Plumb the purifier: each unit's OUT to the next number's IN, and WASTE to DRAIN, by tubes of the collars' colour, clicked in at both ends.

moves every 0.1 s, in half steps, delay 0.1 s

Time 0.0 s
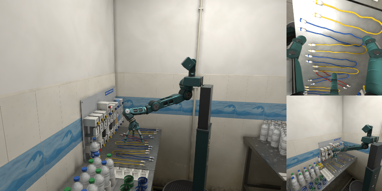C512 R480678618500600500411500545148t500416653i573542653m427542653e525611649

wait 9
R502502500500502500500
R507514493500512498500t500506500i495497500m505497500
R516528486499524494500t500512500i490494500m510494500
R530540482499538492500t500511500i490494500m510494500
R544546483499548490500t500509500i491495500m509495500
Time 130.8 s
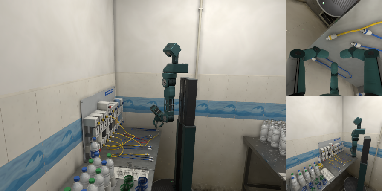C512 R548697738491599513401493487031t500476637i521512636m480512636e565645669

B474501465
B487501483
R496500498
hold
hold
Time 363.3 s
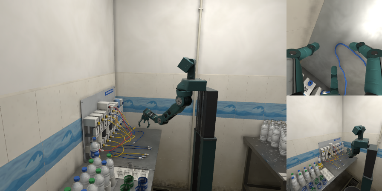C512 R504695751485594530489529405085t500449653i544526652m456525653e548649661

hold
hold
R495470478493512499500t500504500i496498500m504498500
R489442458487524500500t500510496i491495496m509495495
R484438438481532503500t500512492i490494492m510494491
R490460428479534503500t500510492i492496494m507496494
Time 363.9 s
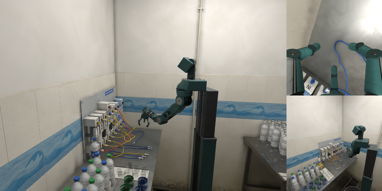C512 R502688746487596526478523405071t500456650i538522650m463522650e544647661

R494480447484524500500t500508498i490494498m509495497
Rt500500499i499499498m501499498
R502500495t500503498i497498499m503498499
Rt500510496i487492493m513492494
Rt500498499i501501497m499501497
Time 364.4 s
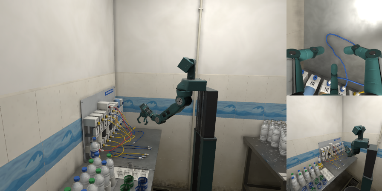C512 R501685738489598519466515407052t500465644i530517645m471517644e542646660

Rt500499500i500500499m500500499 B501500499
Rt500494499i508505500m492505500 B507500489
Rm495503500 B517500472
R498500501500502500500 B528499454
B532498446
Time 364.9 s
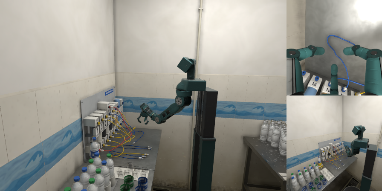C512 R504684742490597520461515409055t500464642i531518642m469518641e539646664

R495504503 B530499451
B521499468
B509500487
R508496497
R505494493
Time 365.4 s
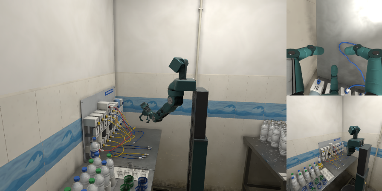C512 R509685754493598520450514415056t500464642i531518641m468518641e536646671

hold
hold
hold
hold
hold
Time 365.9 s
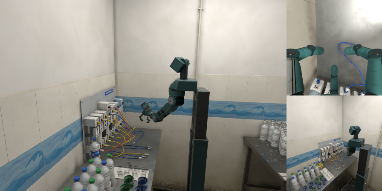C512 R509685754493598521450515415056t500464642i532518641m468518641e536646670

hold
hold
R491500476494512502500
R486502450485524504500
R481500418475538507500
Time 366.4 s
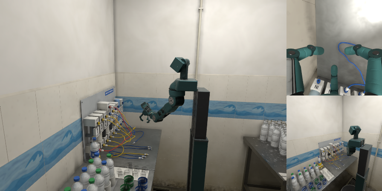C512 R508685750493598519445512417056t500464642i532518641m468518641e535646669

R478498398471546508500
R473510391470548511500
R469528395472546509500
R461554411476540509500
R452572429482534506500
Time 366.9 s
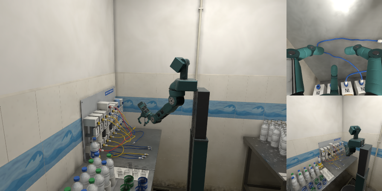C512 R501688725488599500418490444056t500464642i532518641m468518641e531648664

R435578449487530503500
R420570466491526502500
R426546480496518501500
R443526489499512498500
R469508496
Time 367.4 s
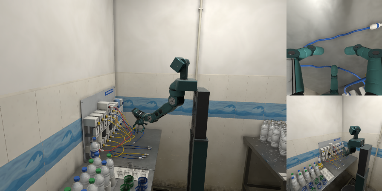C512 R484704715485599494408484465056t500464642i532518641m468518641e521640664

hold
hold
hold
hold
hold
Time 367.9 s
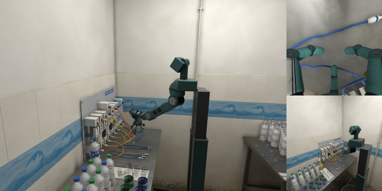C512 R482705715485599495407484466056t500464642i532518641m468518641e519639664

hold
R501500502
hold
hold
hold
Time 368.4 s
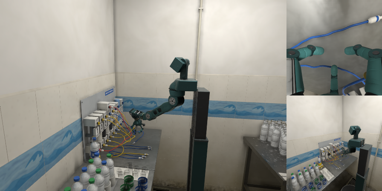C512 R482705715485599495407484466056t500464642i532518641m468518641e519639665

R498532497
R496562495
R498564497
R497542500
R500522500
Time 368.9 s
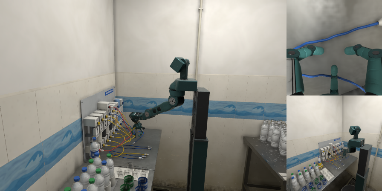C512 R481716714485599494407484466056t500464642i532518641m468518641e516632668

R502510499
R508504501e508514497
R517502502e525546486
R525502503e534560481
R527500502
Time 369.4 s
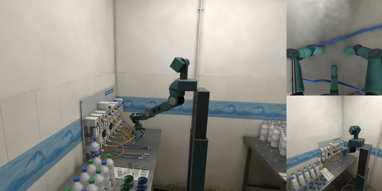C512 R484718715485599495407485466056t500464641i532518641m468518641e519637666

R527500502
R527500502
R527500502
R527500502
R527500502
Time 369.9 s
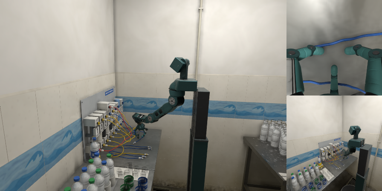C512 R491717715485599495407484466056t500464641i532518641m468518641e526646663

R527500502
R528500501
R527500502
R525500503
R526500507
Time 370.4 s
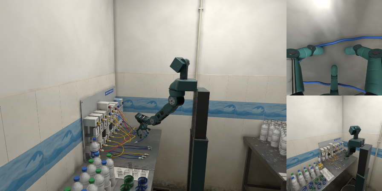C512 R498717715485599495407484466056t500464641i532518641m468518641e531651661

R527500509
R527500509
R526502507
R525500509
R525500509
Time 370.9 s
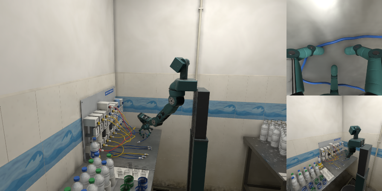C512 R505717718485599495407484466056t500464641i532518641m468518641e535653661

R526500510
R527500509
R526500507
R526500507
R525500509
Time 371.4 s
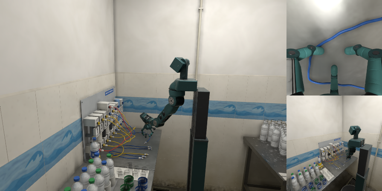C512 R512717720485599495407484466056t500464641i532518641m468518641e539655661

R518492506t500500499
R507482502
R498470501
R496464498t500500501
R497472500
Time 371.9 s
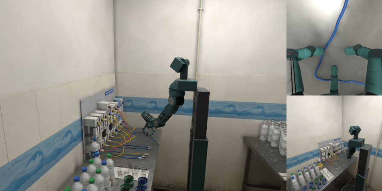C512 R513712721485599495407484466056t500464641i532518641m468518641e540655661

hold
hold
hold
R500496500t500503497i496498495m504498495
R500492500t500509495i491495495m509495495
R500492500t500511495i490494496m511494496
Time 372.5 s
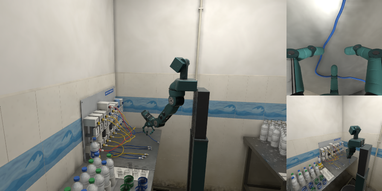C512 R513710721485599495407484466051t500466640i529517639m471517639e540655661

R502494499
R500492500t500504499
R500492500t500493503i498499499m502499499
R500492500t500501500i499500500m501500500
R500494500
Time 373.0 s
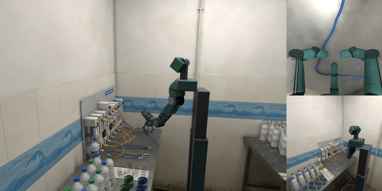C512 R513708721485599495407485466033t500472638i521512636m480512636e539655661

R500496500
hold
hold
R507482499501490504500
R516462498503476508500
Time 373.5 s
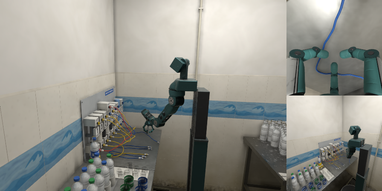C512 R513707721485599495407484466030t500476636i520512636m480511636e540655661

R529448495507462509500
R542446492511454511500
R555454490511450511500
R562462485513448510500
R565466482515448509500
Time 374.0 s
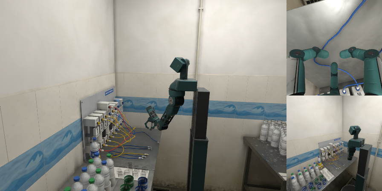C512 R523695719478597496428481433030t500476636i520512636m480511636e550663654

R562466479516452508500
R551472481512460506500
R535480486508472504500
R518490494504484502500
hold
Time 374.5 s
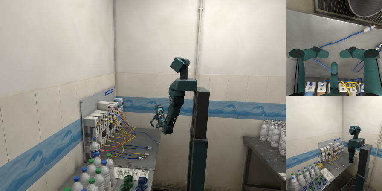C512 R536688714474597498456487411030t500476636i520512636m480511636e558668648

hold
hold
hold
hold
R506520482493508498500
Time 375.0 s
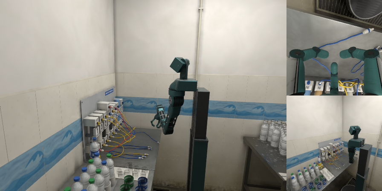C512 R536688714474597498457487411030t500476636i520512636m480511636e558668648

R513540465488516497500
R516550452483520495500
R514544456485518497500
R508528471490512497500
R504512489496504498500
